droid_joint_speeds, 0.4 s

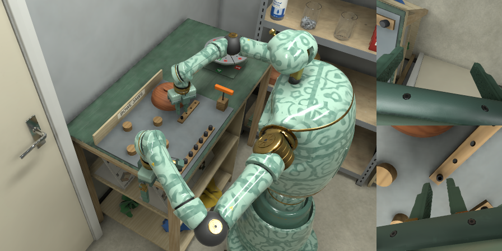R joints 97 13 -88 85 121 -111 -31, 521 -20 72, 1 -1 -100, -65 -76 0, 25. L joints 64 75 -33 113 151 -149 94, 422 420 169, -1 0 -100, -1 100 0, 110. Torso joints 246. Base. Camera 74 994 1178, 26 -63 -74, -92 -40 2

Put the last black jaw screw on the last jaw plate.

[0.50, -0.04, -0.67, 0.01, 0.21, 0.70, -0.34, 0.77, 0.02, 0.00, -0.01, 0.00, 0.02, -0.01, 0.01, 0.00, -0.003, 0.000, 0.000, 0.000]
